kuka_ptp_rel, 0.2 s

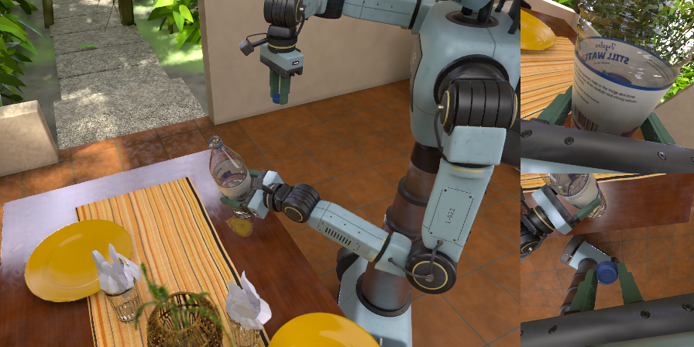R joints 95 4 -81 87 -86 99 -144, 407 58 386, 1 1 -100, 73 -68 0, 30. L joints -6 17 -10 111 -152 28 10, 490 185 174, 90 -35 -27, -24 -90 36, 83. Torso joints 373. Camera 232 898 853, 20 -74 -64, -97 -26 0

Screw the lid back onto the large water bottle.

R: PTP_REL {A1 -0.03, A2 0.04, A3 -0.02, A4 0.05, A5 -0.02, A6 -0.03, A7 0.01}
R: GRIP(24.2)
L: PTP_REL {A1 0.56, A2 1.12, A3 -3.12, A4 -1.44, A5 2.83, A6 -2.39, A7 -8.46}
L: GRIP(80.6)
